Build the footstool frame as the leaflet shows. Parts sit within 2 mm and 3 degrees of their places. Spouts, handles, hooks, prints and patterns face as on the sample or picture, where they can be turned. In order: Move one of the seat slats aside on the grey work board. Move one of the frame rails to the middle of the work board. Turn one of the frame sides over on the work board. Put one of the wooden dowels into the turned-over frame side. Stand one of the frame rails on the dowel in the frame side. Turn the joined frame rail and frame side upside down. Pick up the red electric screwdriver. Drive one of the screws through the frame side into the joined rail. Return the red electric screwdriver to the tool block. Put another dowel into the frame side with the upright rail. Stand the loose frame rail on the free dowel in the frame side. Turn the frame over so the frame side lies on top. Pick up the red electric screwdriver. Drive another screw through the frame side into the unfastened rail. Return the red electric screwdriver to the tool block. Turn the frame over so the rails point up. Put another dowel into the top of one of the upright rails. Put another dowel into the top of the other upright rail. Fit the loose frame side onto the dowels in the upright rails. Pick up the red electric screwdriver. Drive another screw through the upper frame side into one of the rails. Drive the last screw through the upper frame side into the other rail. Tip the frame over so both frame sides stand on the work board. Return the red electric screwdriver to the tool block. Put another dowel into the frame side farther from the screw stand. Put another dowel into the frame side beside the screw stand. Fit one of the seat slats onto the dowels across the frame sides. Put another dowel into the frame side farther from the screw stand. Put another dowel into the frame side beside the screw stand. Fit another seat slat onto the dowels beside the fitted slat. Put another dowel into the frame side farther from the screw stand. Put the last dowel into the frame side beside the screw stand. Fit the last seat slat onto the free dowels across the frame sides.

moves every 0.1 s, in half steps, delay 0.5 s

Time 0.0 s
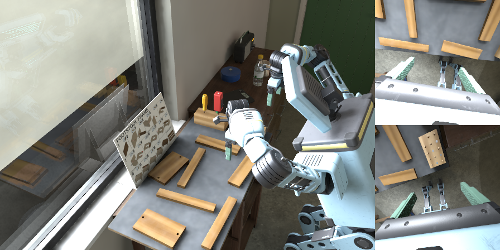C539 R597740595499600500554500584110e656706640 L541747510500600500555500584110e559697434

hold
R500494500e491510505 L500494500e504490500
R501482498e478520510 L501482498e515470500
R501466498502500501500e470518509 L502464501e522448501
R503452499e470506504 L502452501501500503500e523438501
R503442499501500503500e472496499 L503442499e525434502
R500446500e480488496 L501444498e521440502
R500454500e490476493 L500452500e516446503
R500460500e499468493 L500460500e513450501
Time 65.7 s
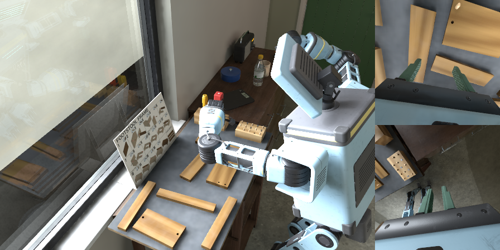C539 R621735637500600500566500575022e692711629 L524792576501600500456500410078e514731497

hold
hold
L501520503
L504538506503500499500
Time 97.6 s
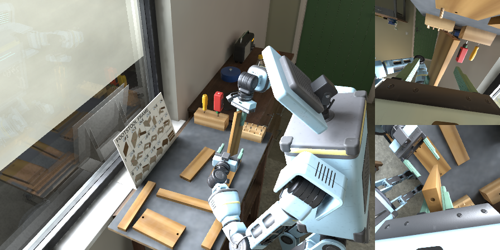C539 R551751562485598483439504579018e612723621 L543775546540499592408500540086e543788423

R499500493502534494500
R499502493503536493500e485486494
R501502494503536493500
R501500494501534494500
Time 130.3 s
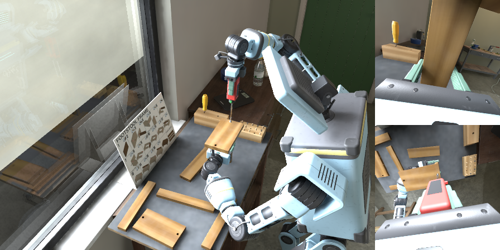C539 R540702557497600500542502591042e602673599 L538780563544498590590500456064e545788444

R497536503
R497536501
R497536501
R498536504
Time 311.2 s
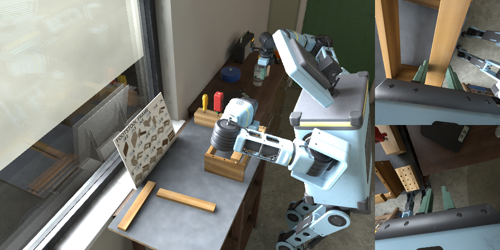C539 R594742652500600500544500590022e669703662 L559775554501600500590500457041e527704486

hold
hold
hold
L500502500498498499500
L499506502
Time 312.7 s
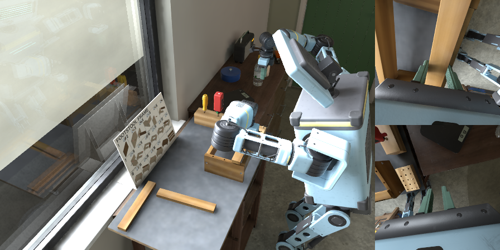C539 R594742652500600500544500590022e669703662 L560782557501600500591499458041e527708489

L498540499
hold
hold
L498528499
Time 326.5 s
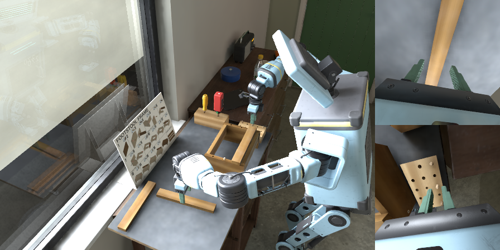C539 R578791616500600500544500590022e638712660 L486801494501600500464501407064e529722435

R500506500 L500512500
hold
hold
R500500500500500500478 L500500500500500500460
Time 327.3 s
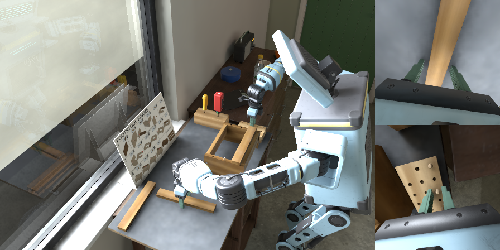C539 R578797616499600500544500590022e637715660 L485810495501600501463501407064e529726438

L502500501500500500490
L500500500500500500490
hold
hold
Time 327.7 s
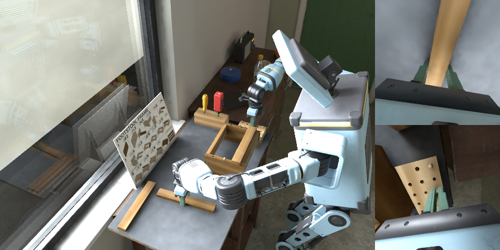C539 R578797616499600500544500590006e637715660 L485810495501600501464501407041e529726438

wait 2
R500492500
R500478500
R500460500
R497446497
R487436484e490466493
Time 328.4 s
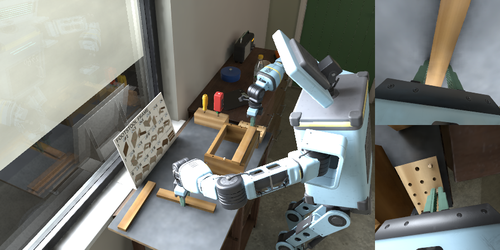C539 R578797616499600500544500590006e637715660 L486810495501600501464501407041e529726438

R472434468e466458483
R458440451
R448446438
R444458432
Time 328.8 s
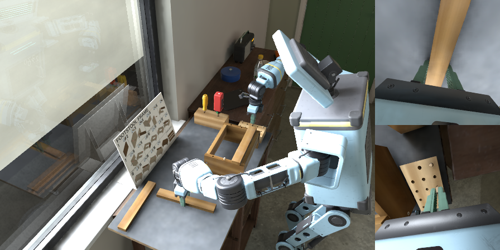C539 R578791616499600500544501590006e638713660 L486810495501600501464501407041e529726438

R444466434
R454486445
R466506457
R481518474e471502481
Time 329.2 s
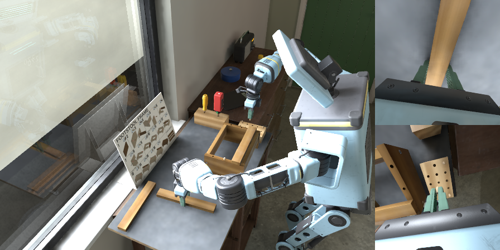C539 R571777608499600500544500590006e632706657 L486810495501600501464501407041e529726438

R491518490
R498510499
hold
hold
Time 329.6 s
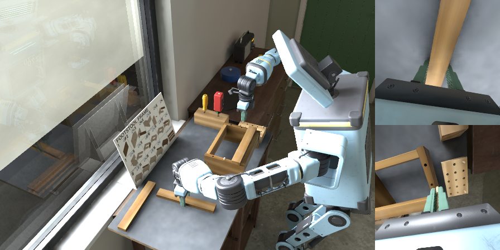C539 R561772595499600500544500590006e617702648 L486810495501600501464501407041e529726438

hold
hold
hold
hold
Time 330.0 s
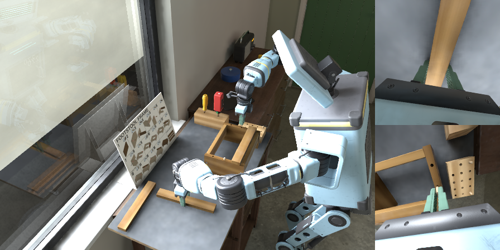C539 R559775593499600500544501590006e613703646 L486810495501600501463501407041e529726438

R500506500
R500512500
R500514500
R500514500
R500516500
R500516500
R500516500
R500520500
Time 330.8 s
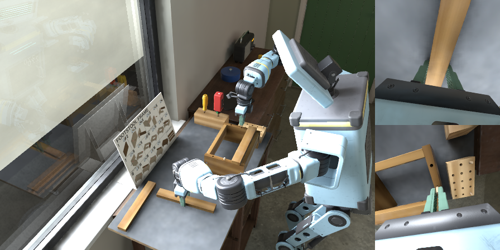C539 R559776593499600500544501590006e613704646 L486810495501600501464501407041e529726438

R500522500
R500524500
R500526500
R500528500
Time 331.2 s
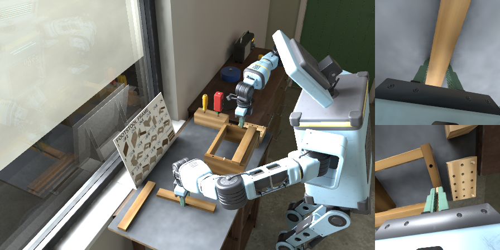C539 R559779593499600500544501590006e613705646 L486810495501600501463501407041e529726438

hold
R500524500
hold
hold
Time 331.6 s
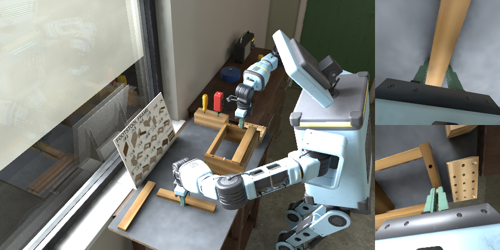C539 R559781593499600500544501590006e612707646 L486810495501600501464501407041e529726438

R500512500
R500504500498500499516
R500502500
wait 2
R499500502 L500498500
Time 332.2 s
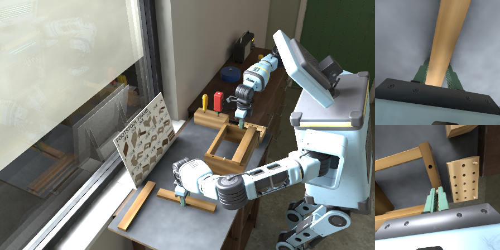C539 R559782593499600500544501590006e612707646 L486810495501600501463501407041e529726438

R499490502 L500490500
R501476503 L500476500e502482496
R507458509 L502452501
R515446522 L505430504500498500500
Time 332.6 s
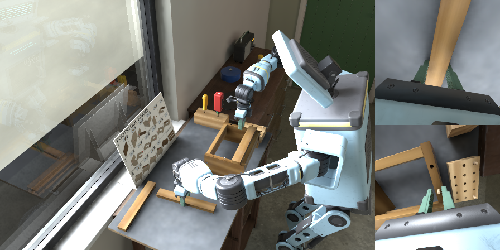C539 R559782593499600499544501590022e612708646 L486810495501600501464501407041e529726437

R528444545e550470526 L512416512500492500500
R542446569e572472536 L521408522498486499500
R549448582 L532408536498478499500
R550448585 L542418549500470500500e497462512
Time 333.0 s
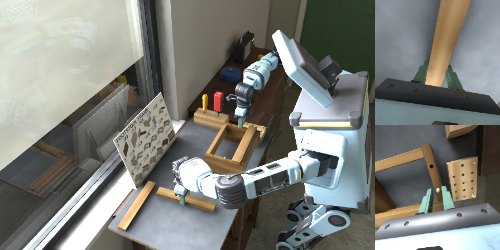C539 R559778593499600499544501590022e613706646 L486807495501600501463501407041e529725437

R551454588 L551438557500464500500e493468521
R551454588 L558450562501460498500e492472529
R551456588501500498500 L562464568501458498500
R551454588 L563470571500456500500
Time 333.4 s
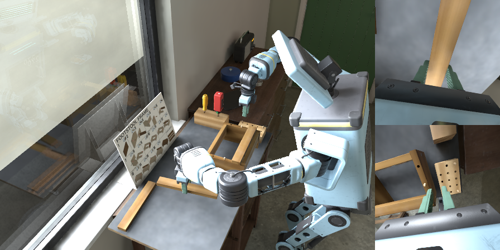C539 R566766605499600499544501590022e624700652 L489788498501600501471501404041e529718434

R553460589 L564484569498454499500
R550460585 L563486571500454500500e489482556
R540468568 L564492574500454500500e490482559
R530476552 L564496574500454500500e491486566
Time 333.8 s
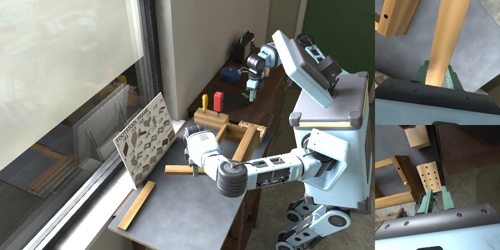C539 R577755624499600499544501590022e644700659 L500775511501600501498501400041e528711438

R524480545501498498500 L565500572501454498500e493490567
R522480540 L563498571500454500500e496488568
R516490524 L565500572500454500500e500492576
L566502574500454500500e503492578
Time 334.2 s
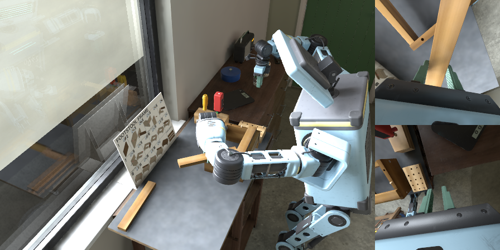C539 R588747642499600499544501590022e661702662 L514771526501600501532501405041e526707449

L565506572500454500500e507494579
L560510568500456500500e510498576
L553514563503460499500e512502568
L544520550503468499500
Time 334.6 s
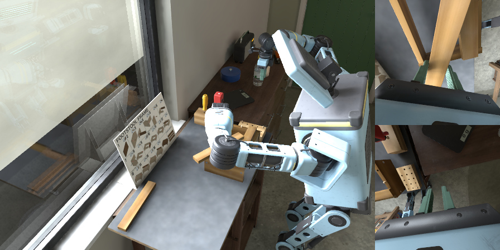C539 R593742651500600499544501590022e668704662 L528771542501600500562500422041e524704464

L527524529500480500500
L511518514
L504512502500498500500
hold
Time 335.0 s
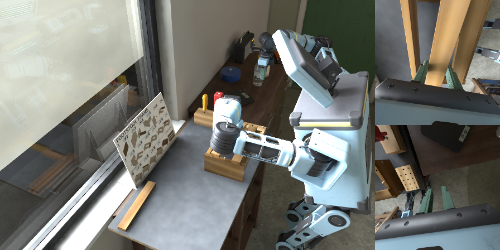C539 R593742652500600499544501590022e668704662 L542772557501600500584499446041e526703481

L500500500
hold
hold
hold
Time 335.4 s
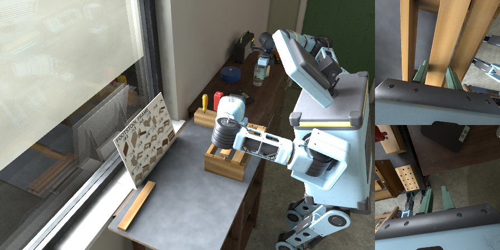C539 R593742652500600499544501590022e668704662 L547777563501600501590499457041e527705490

hold
hold
L498504499
L498510499502498501500
L498514499
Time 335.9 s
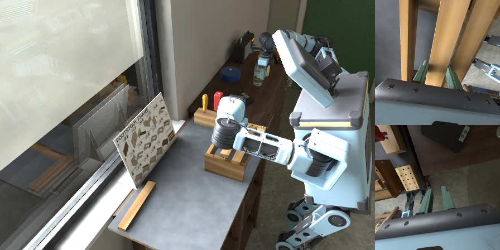C539 R593742652500600499544501590022e668704662 L547777563501600501590499457041e527705490

L498512499
L500514500
L500516500
L501516498
L500520500
L500524500
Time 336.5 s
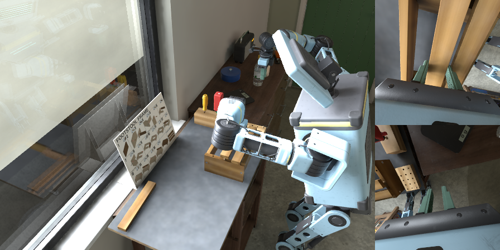C539 R593742652500600499544501590022e668704662 L547779563501600501591500458041e527707490

L500526500
L501530498
L501536498
hold
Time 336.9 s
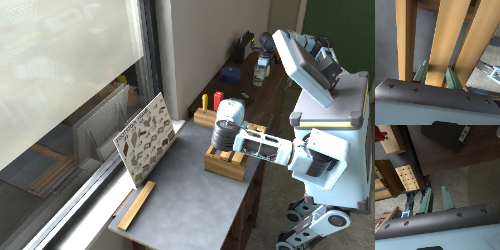C539 R594742652500600499544501590022e668704662 L547781563501600502591500458041e527708490

L501538498
hold
hold
L501526498e500506504
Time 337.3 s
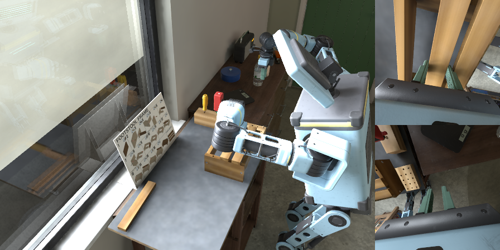C539 R594742651500600499544501590022e668704662 L547783563501600502591500458041e527709490

L501514498e501498503
L501506498
L501500498500500500510
L501498498500500500506
hold
L500498500
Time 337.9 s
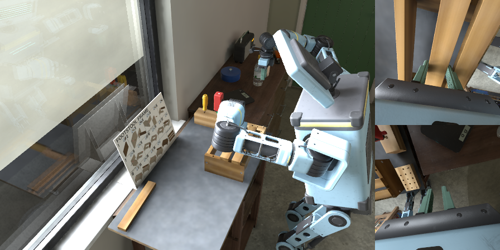C539 R594743651500600499544501590022e668704662 L547783563501600502591500458041e527709490

hold
L500490500
L498478499
L492462492
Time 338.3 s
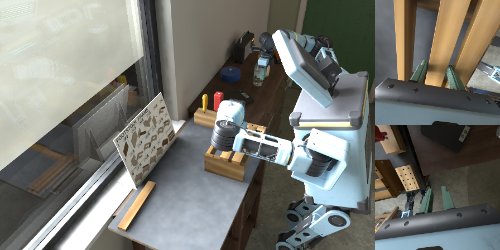C539 R593742652500600499544501590022e668704662 L547783563501600502591500458047e527708490

L482450481500498500500
L459456458498494499500
L439472439498492499517e490484428
L427490427501492498500e490492422
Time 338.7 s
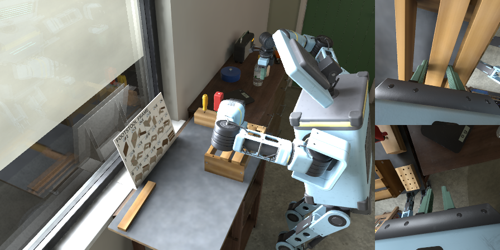C539 R593742652500600499544501590022e668704662 L547781563501600502591500458047e527707490

L424500425501492498500
L424508423498490499500
L424508423499490502500
L424514423500490500500
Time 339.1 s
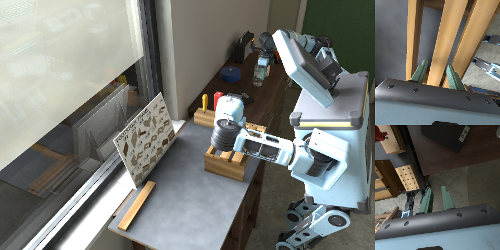C539 R594742652500600499544501590022e668704662 L542772558500600501592500460047e526703483

L425518426500492500500e506512437
L425520426498492499500e507510444
L424520425498490499500e509514445
L427522427500490500500e508520451
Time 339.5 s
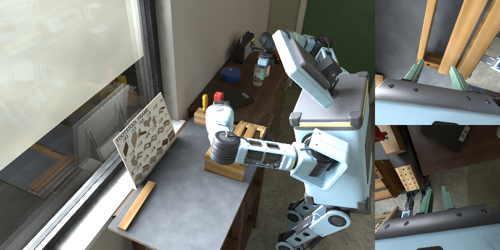C539 R593742652500600499544501590022e668704662 L526771542501600502594499466064e524703466

L427520427500492500500e509514458
L426524424500492500500e509514465
L426522429500492500500
L425524428500490500500
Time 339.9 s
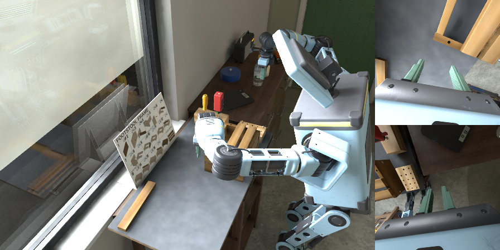C539 R593742652500600499544501590022e668704662 L509774526501600502596499472064e526706451

L425524426500490500500
L427524427499492502500
L428524429499492502500e497512503
L427526427500490500500
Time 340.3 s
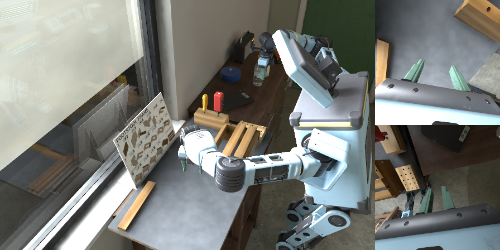C539 R593742652500600499544501590022e669704662 L493779510501600502598499479064e527710442

L427526431500490500500
L439528441500492500500
L449524452499494502500
L465520465
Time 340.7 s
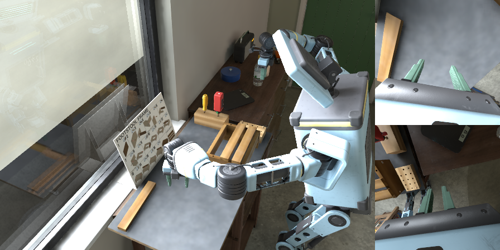C539 R593742652500600499544501590022e668704662 L477784494501600502599499485064e528714438

L479516482
L492510494
L498504499
hold
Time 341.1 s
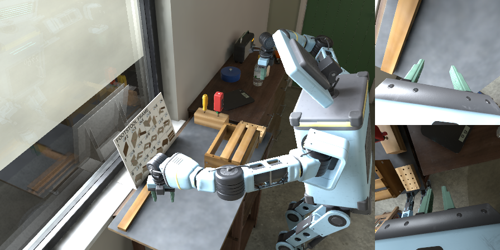C539 R593742652500600499544501590022e668704662 L462790479502600502600498492064e527719441

L500500500500498500500
hold
hold
B500503498
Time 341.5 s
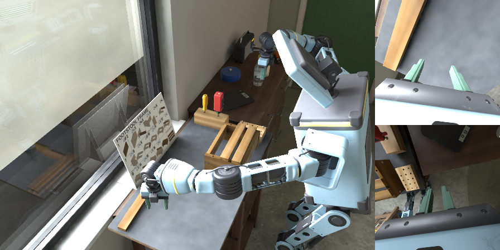C539 R593742652500600499544501590022e668704662 L457794473501600502600499494064e526722445

B499507493
B497513488
B496518484
B495523480
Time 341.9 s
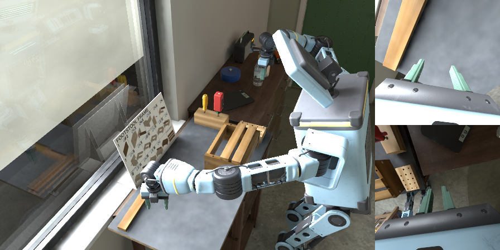C539 R593742652500600499544501590022e668704662 L457794473501600502600499494064e526722445

B494527475
B494530472
B493533470
B493534469
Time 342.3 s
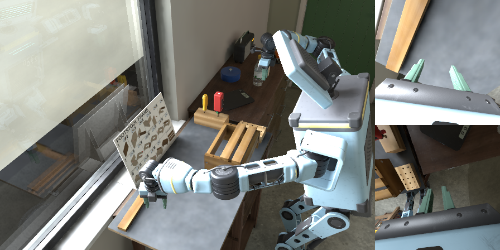C539 R596742649500600499546501589022e670704659 L455794475501600501600499492064e524722444

B493536467
B493537466
B492538465
B492536467
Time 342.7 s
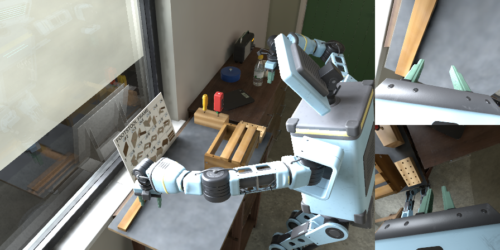C539 R603742640500600499553501585022e677704645 L449794477501600501599499484064e516722442

B493533469
B494531472
B494528474
B495524478
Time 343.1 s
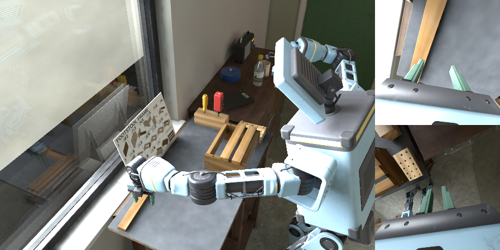C539 R611742628500600499561501579022e685704626 L441794481501600501597499474064e504722439

B496520482
B497515486
B497510490
B499505495
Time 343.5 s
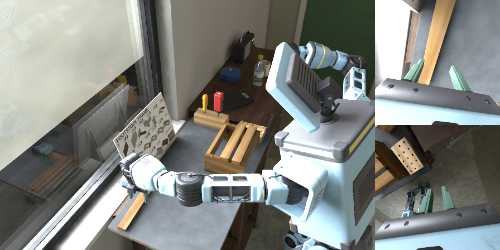C539 R617742617500600499568501573022e691704607 L434794486501600501594499466064e493722438

L502498501
hold
hold
hold
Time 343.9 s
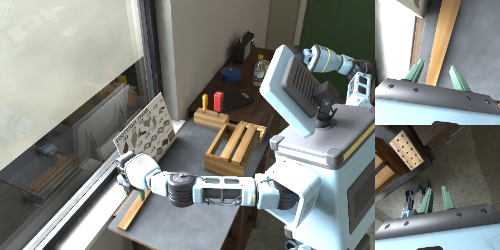C539 R620742610500600499572501570022e694704595 L431794488502600501592499461064e487722438

hold
R483512504
R468526508
R461532509
